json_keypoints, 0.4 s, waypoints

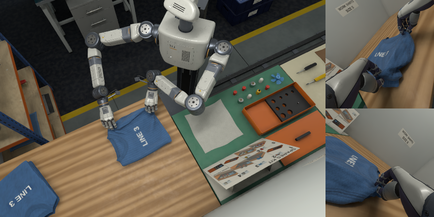R 602 -263 852, 37 29 -88, 68 56 47, 0, tips 16 45 122, 24 56 125, 4 56 126, -13 50 122, -27 51 110. L 418 -99 852, 21 4 -98, -96 -18 -21, 2, tips 18 -44 122, 21 -62 126, 4 -59 126, -13 -54 122, -28 -55 109. Base. Camera 952 256 2201, -38 -19 -91, -36 93 -4
{"right": {"points": [557.7, -297.7, 957.9, 594.9, -268.2, 847.2, 608.6, -257.0, 856.6], "thumb": [15.6, 45.2, 122.0], "index": [24.0, 56.0, 125.4], "middle": [3.7, 55.7, 125.6], "ring": [-12.9, 50.0, 121.6], "little": [-27.3, 51.4, 109.5]}, "left": {"points": [393.7, -104.6, 969.7, 407.7, -101.4, 850.1, 429.0, -97.3, 854.7], "thumb": [17.5, -43.7, 121.8], "index": [20.8, -62.2, 125.9], "middle": [4.0, -59.3, 125.7], "ring": [-13.1, -53.9, 121.9], "little": [-27.9, -55.2, 109.3]}, "base": [0.0, 0.0, 0.000]}

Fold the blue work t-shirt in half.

{"right": {"points": [563.6, -292.0, 968.2, 599.7, -262.1, 857.2, 613.5, -251.0, 866.5], "thumb": [18.6, 69.2, 109.1], "index": [20.3, 39.1, 117.8], "middle": [5.0, 45.8, 120.6], "ring": [-12.8, 49.8, 121.6], "little": [-27.2, 51.4, 109.5]}, "left": {"points": [398.7, -102.5, 979.9, 413.3, -96.9, 860.5, 432.5, -93.3, 864.7], "thumb": [18.7, -67.1, 109.8], "index": [20.1, -42.4, 118.3], "middle": [4.5, -49.6, 121.3], "ring": [-13.0, -53.1, 121.6], "little": [-27.9, -55.2, 109.4]}, "base": [0.0, 0.0, -0.001]}
